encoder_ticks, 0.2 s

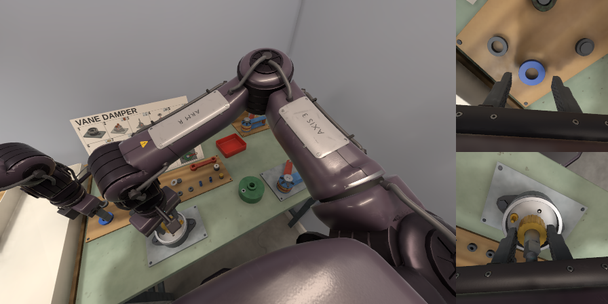R joints 109 3 -104 107 -73 15 164, 351 57 92, 0 -1 -100, -51 86 -1, 42. L joints 112 46 -127 97 -67 13 -86, 503 272 44, 0 -1 -100, -70 -72 0, 57. Torso joints 727. Base. Camera 128 -33 570, 62 -30 -72, -44 -90 0
3290,2079,869,3267,1222,2215,3911,42,3321,2569,603,3147,1283,2192,1072,57,727,0,0,2048

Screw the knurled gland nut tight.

3291,2079,869,3267,1222,2216,3908,57,3321,2569,603,3147,1283,2192,1071,57,727,0,0,2048
